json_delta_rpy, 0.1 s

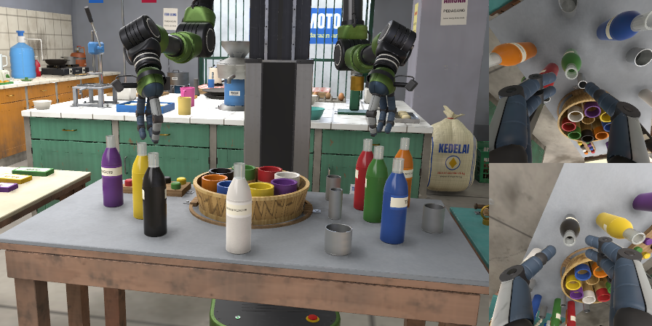R 641 -331 1005, 0 0 -100, -89 -45 0, 44, tips 0 -31 145, 12 30 147, -12 30 147. L 510 229 1006, 0 0 -100, 80 -60 0, 44, tips 0 31 146, 12 -30 146, -12 -30 146. Base. Camera 1805 -100 1210, -97 -1 -23, -1 100 1

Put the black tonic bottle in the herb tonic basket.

{"right": {"position": {"x": 0.1, "y": 1.3, "z": -6.8}, "grip": 0.31, "thumb": {"thumb_x": 0.0, "thumb_y": 4.3, "thumb_z": 1.0}, "index": {"index_x": 0.0, "index_y": -4.5, "index_z": 0.2}, "middle": {"middle_x": 0.0, "middle_y": -4.5, "middle_z": 0.2}}, "left": {"grip": 0.32, "thumb": {"thumb_x": 0.0, "thumb_y": -4.7, "thumb_z": 0.6}, "index": {"index_x": 0.0, "index_y": 3.9, "index_z": -0.1}, "middle": {"middle_x": 0.0, "middle_y": 2.9, "middle_z": -0.1}}}
